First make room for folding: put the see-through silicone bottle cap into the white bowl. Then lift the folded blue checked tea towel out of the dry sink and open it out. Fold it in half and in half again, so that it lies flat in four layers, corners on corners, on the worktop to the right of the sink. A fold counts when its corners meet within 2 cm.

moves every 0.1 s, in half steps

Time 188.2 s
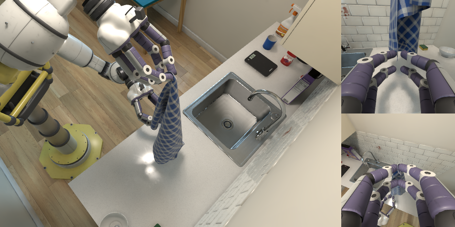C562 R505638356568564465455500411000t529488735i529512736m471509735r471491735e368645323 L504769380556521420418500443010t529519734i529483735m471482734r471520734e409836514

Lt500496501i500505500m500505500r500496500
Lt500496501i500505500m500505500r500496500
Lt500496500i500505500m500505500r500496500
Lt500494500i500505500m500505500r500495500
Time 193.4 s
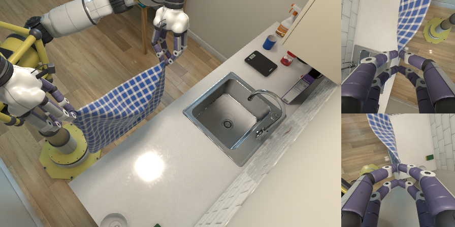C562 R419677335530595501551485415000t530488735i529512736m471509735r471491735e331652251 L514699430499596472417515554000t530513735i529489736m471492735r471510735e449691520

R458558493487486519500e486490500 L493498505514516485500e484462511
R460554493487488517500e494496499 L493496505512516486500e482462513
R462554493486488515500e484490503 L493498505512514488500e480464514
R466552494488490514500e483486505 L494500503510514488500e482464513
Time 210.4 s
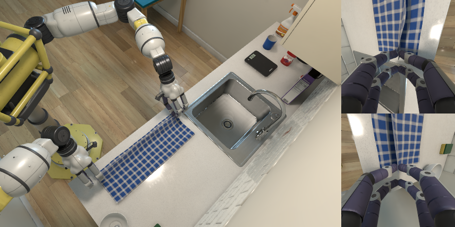C562 R425797305534586463558449436000t530488735i529512736m471509735r471491735e346690234 L537797409534586463442550564000t530512735i529489736m471492735r471510735e451721542

R488528514500500500500e518508507 L489528516498500500500
R488526512 L490524512
R490524510 L490524510500500500500
R493518507500500500500 L491518508500500498500
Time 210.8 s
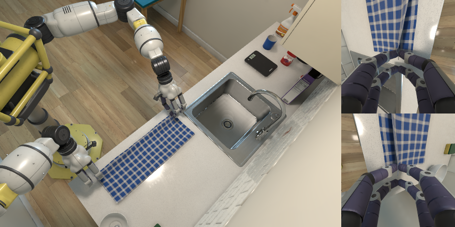C562 R423802307535586463558449437000t530488735i529512736m471509735r471491735e350692236 L535802411535586462442551563000t530512735i529489736m471492735r471510735e450724546

R495512505 L495512505
hold
hold
L500500498
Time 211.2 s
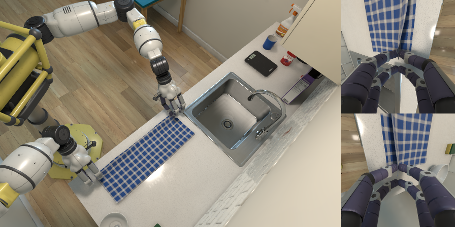C562 R422803308535586463558449437000t530488735i529512736m471509735r471491735e351693236 L535803412535586462442552563000t530512735i529489736m471492735r471510735e450725548

hold
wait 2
R500500500500500498500t500539478i500444464m500447465r500552466 Lt500461477i500555464m500553464r500449466
Rt500526485i500460476m500463477r500537477 Lt500474485i500540476m500537477r500464478
Rt500500495i500493492m500496493r500504493 Lt500500495i500506492m500503493r500496493
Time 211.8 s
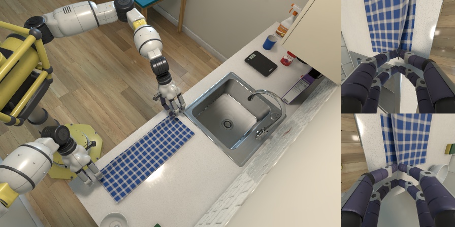C562 R422803308535586463558449437000t530488735i529512736m471509735r471491735e351693236 L534803412535586462442552563000t530513735i529489735m471492735r471510735e450725548

Rt500482499i500518498m500521499r500480499 Lt500518499i500482499m500478499r500520500
Rt500479501i500523500m500523501r500477501 Lt500520500i500476500m500476501r500522501
Rt500481503i500523503 Lt500518502i500476503
Rt500494501i500509502 Lt500506501i500490501
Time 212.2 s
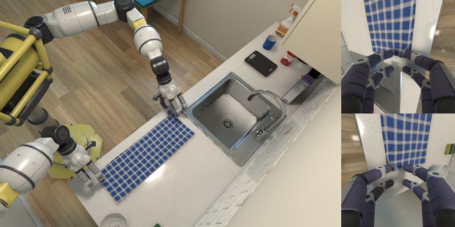C562 R422803308535586463558449437038t530467735i529532734m471530734r471470734e351693236 L534803412535586462442552563039t530533734i529468734m471470734r471530734e450725548

Lt500500501i500499500
Ri500499500 Lt500499500
Rt500501500m500501500 L500498502t500499500
Li500501500
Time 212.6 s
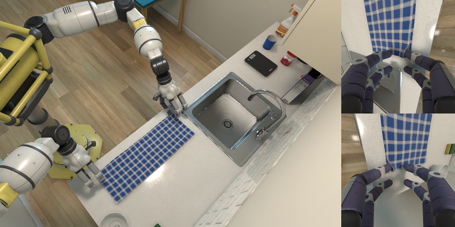C562 R422803308535586463558449437040t530467735i529533735m471532734r471468734e351693236 L535803412535586462442552563041t530533735i529467734m471468735r471533734e450725548

R498498500 L498498500
L498498500
R498498500
R498498502 L500498502
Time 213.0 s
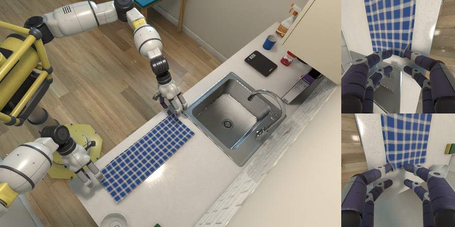C562 R422803308535586463558449437040t530467735i529533735m471533734r471468734e351693236 L534802412535586462442552563040t530533735i529467734m471468735r471533734e450724548

R496496501 L501498506
R489496498 L502496510
R483496497 L503496516
R479496496 L506496521
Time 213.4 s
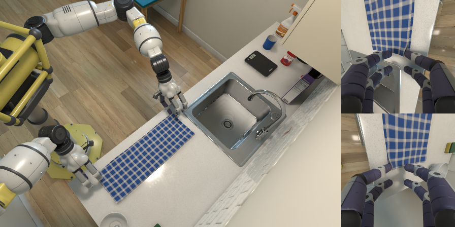C562 R419802308536586463558449437040t530467735i529533735m471533734r471467734e349692235 L535802414535586462442552563040t530533735i529467734m471468735r471533734e449724550

R477494494 L509496525
R476494492 L507494527
R479488494500500502500 L503490528e491490518
R483484495501500504500t500501500i500499500m500499500e480488491 L499484531500500502500
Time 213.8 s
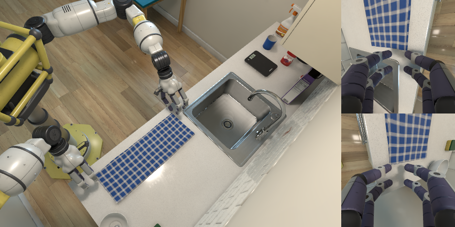C562 R415800307536586463558449437040t530467735i529533735m471533734r471467734e345692233 L536800420535586462442552563040t530533735i529467734m471468735r471533734e447724554

R491474494503500506500t500506498i500492498m500492498r500507498e476482492 L492476534503500504500
R499464494505502507500t500501500i500499500m500499500r500501500 L484468535505500503500
R501462496505502507500t500507498i500490497m500491497r500510497 L480468534505500505500
R504468497505500507500t500498501i500502501m500502501r500498501 L481470530505500505500
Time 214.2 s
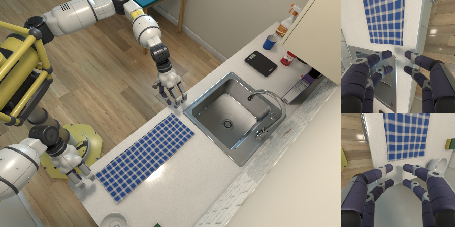C562 R413793306532589466560454435028t530473733i529526733m471526733r471474733e340689231 L532794428533587464441549564040t530533735i529467734m471468735r471533734e445721559

R506474499505500505500t500498501 L486480523
R504484497 L492486514
R502494498 L497494507
hold
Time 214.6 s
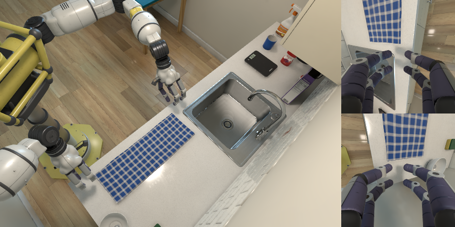C562 R414790305530590468561456434035t530469735i529530735m471530734r471469734e337688229 L531791430533588465441548565040t530533735i529467734m471468735r471533734e443719561

Rm500501500 L500502500500500502500
hold
hold
R502500500502504500500 L498498502498496502500t500495500i500504500m500505500r500495500
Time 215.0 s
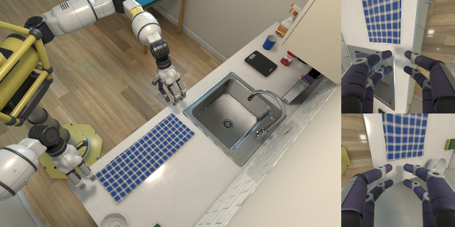C562 R414790305530590468561456434035t530469735i529530735m471531734r471469734e338688230 L531791430532588465440547564040t530533735i529467734m471468735r471533734e443719561

R506502499504510499500 L497498505496492503500
R512504498504516501500 L494496509493486505500t500495500i500504500m500505500r500495500
R516504499506522501500 L490496512491482508500t500495500i500504500m500505500r500495500
R522504498510528500500 L486494515488476510500t500495500i500504500m500505500r500495500
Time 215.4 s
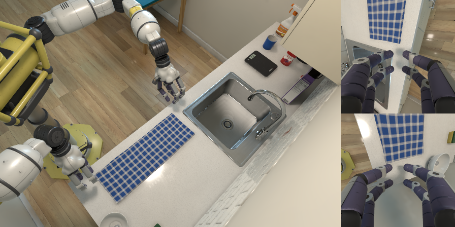C562 R417791305525591468551460424035t530469735i529530735m471531734r471469734e340689231 L529790432532588464431548554027t530525735i529473734m471474735r471526734e442720563

R524504496510532498500e516500509 L484494515486472511500t500495500i500504500m500505500r500495500
R523506494510534498500e516500511 L485492517484472511500t500495500i500504500m500505500r500495500
R524506498510536500500e516504507 L483494519484472513500t500495500i500504500m500505500r500495500
R524506498512534500500e513510506 L483494521484472513500t500495500i500504500m500505500r500495500
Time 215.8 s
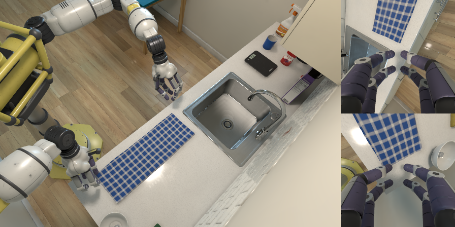C562 R422792305517594470530466411035t530469735i529530735m471531734r471469734e343690232 L526789436533586461417546532015t530519735i529478734m471481735r471520734e439721569

R526506495512534498500e513508506 L483492517484472513500t500495500i500504500m500505500r500495500
R524506496510532498500 L485494517484472513500t500495500i500504500m500505500r500495500
R526506495510534498500 L485494517484470513500t500495500i500504500m500505500r500495500
R526508495510534498500 L485496517486472513500t500495500i500504500m500505500r500495500
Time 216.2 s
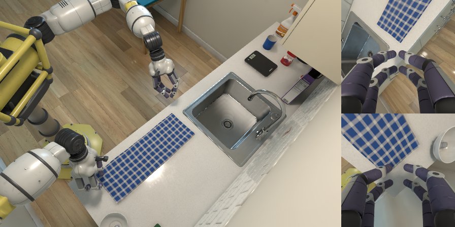C562 R427794304511596474505474404035t530469735i529530735m471531734r471469734e346692233 L523787440534584459409541507004t530512735i529482734m471486735r471514735e435722576

R525506493512534498500 L483492517486472513500t500496500i500504500m500505500r500495500e480496526
R523506494512532498500 L483492517484472513500i500504500m500504500r500496500
R523506494510532498500 L483492519484472513500i500504501
R524506496510534498500e506504501 L485494517484472513500i500505500
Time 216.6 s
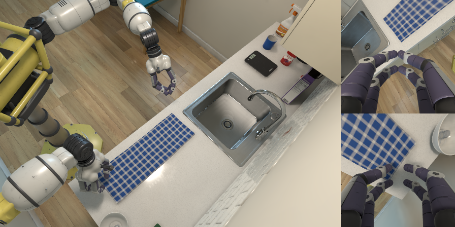C562 R431795303505598480481482404035t530469735i529530735m471531734r471469734e348695233 L519786443536583456407532483000t530510735i529486735m471489736r471512735e431722581

R526506495512534498500e504504501 L485496517486472513500i500506500
R524506496512534498500 L483494517486472511500t500497499i500504498m500506498r500494498
R521508494510534498500 L483494517486472511500i500503498
R524506496510534498500 L485494517484470513500i500502498m500505498r500495498
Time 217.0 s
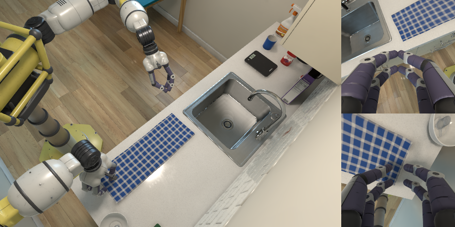C562 R436797302502599488456490411035t530469735i529530735m471531734r471469734e349696233 L516784447539581456411521460000t530509735i529487735m471489736r471511735e426723587

R524506496512532498500 L485494517484472513500
R523508494512532498500 L483492517484472513500
R523508494510534498500 L483492517484472513500r500495498
R522504496510532498500 L485494517486474511500m500505498
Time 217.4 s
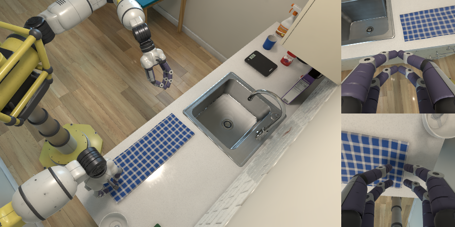C562 R441798301500600496435496424035t530469735i529530735m471531734r471469734e349700233 L512782451541579455420507440000t530509735i529487735m471489735r471511735e422725591

R518504497508526499500 L488496512490480510500
R513504496506518499500e497500496 L491496508493486507500m500504498r500496498e489494506
R508504497504510499500 L495498505495490505500
hold
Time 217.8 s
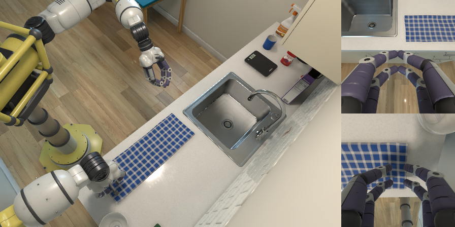C562 R443799301500600500427500432035t530469735i529530735m471531734r471469734e349700232 L511782452542579455427500432000t530509735i529487735m471489735r471511735e420724594

hold
R500500500
hold
Lm500504498
hold
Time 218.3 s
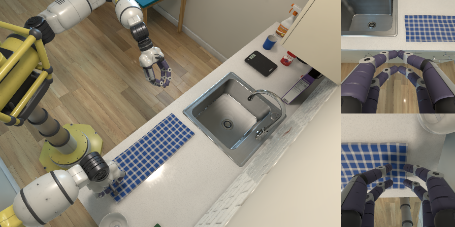C562 R443799301500600500427500432035t530469735i529530735m471531734r471469734e349700232 L511782452542579455427500432000t530509734i529487734m471489735r471511735e420724594

Li500504498
hold
Lt500498498r500496498
Lm500504498
hold
R500504500
R500510500
R500518500
R500528502 Lr500497498
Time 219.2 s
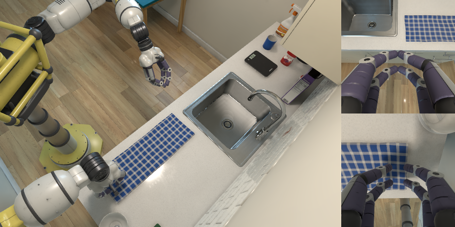C562 R443801301500600500427500432035t530469735i529530735m471531734r471469734e349701232 L511782452542579455427500432000t530509734i529487734m471489735r471511735e420724594

R500532502
R500530500
R500522498 Li500503499m500503498
R498514500
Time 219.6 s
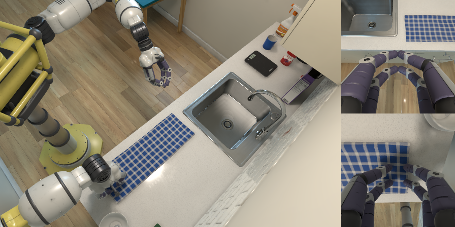C562 R444807301500600499427499432035t530469735i529530735m471531734r471469734e351704232 L511782452542579455427500432000t530509734i529487734m471489734r471512734e420724594

R500506500
hold
hold
Rt500501500
Rt500508497i500489497m500490497r500510497 Lr500497499
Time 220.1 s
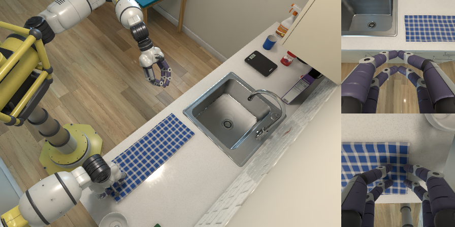C562 R444807301500600499427499432034t530470735i529530734m471530734r471470734e351704232 L511782452542579455427500432000t530509734i529487734m471489734r471511734e420724594

R500504500t500515495i500479493m500479493r500521493 Lt500498499
Rt500519493i500473490m500473490r500527490
Rt500494503i500509503m500508503r500492503 Lm500503499
Rt500489505i500516507m500515507r500485507
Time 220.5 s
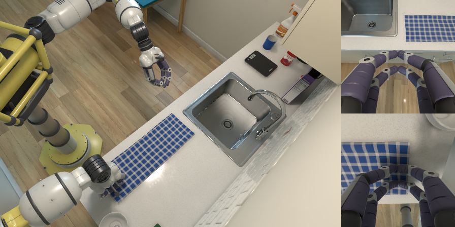C562 R443808301500600500427500432012t530479732i529517731m471518731r471482731e351705232 L511782452542579455427500432000t530510734i529487734m471489734r471511734e420724594

Rm500514506r500486506
Ri500503502m500504502r500497502
Rt500505498i500493498m500493498r500508497
Rt500511496i500485495m500485495r500517494
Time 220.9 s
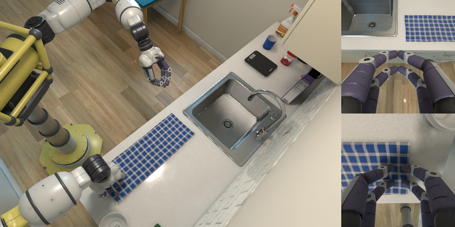C562 R444807301500600499427500432017t530477733i529520733m471521733r471479733e350704232 L511782452542579455427500432000t530510734i529487734m471489734r471511734e420724594

Rt500514495i500481493m500482493r500519493 Li500502499
Rt500512496i500483494m500484494r500517494
Rt500492504i500512505m500511505r500489505
Rt500491504i500511505m500510505r500490505
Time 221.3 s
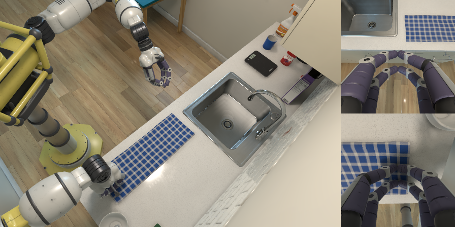C562 R443808301500600500427500432006t530482732i529514732m471515732r471485732e350705232 L511782452542579455427500432000t530509734i529487734m471489734r471511734e420724594

Rt500494503i500511504r500491504
R500502500t500498502i500505502m500504502r500496502
Rt500501500i500498500m500498500r500502500
Rt500506498i500491497m500492497r500509497 Lr500498499
Rt500507497i500489496m500490496r500511496 Li500503499
